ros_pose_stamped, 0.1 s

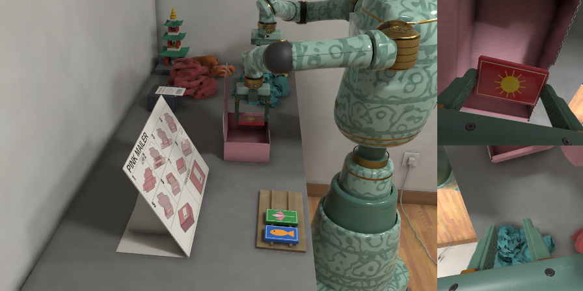R 408 -203 1040, 0 1 -100, 100 6 0, 36. L 438 35 922, 0 2 -100, -100 -6 0, 89. Base. Camera 394 1504 1659, 9 -86 -50, -99 -12 2
right_pose: {position: {x: 0.4077, y: -0.2027, z: 1.0404}, orientation: {x: -0.687, y: -0.727, z: -0.005, w: 0.005}}
right_gripper: {position: 0.0361}
left_pose: {position: {x: 0.4382, y: 0.0348, z: 0.9220}, orientation: {x: -0.728, y: 0.685, z: 0.005, w: 0.006}}
left_gripper: {position: 0.0890}
base: {forward: 0.0000, left: 0.0000, turn_left: 0.000}

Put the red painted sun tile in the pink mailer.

right_pose: {position: {x: 0.4073, y: -0.2021, z: 1.0407}, orientation: {x: -0.687, y: -0.727, z: -0.005, w: 0.006}}
left_pose: {position: {x: 0.4426, y: -0.0157, z: 0.9155}, orientation: {x: -0.728, y: 0.685, z: 0.001, w: 0.006}}
left_gripper: {position: 0.0779}
base: {forward: -0.0001, left: 0.0001, turn_left: 0.000}
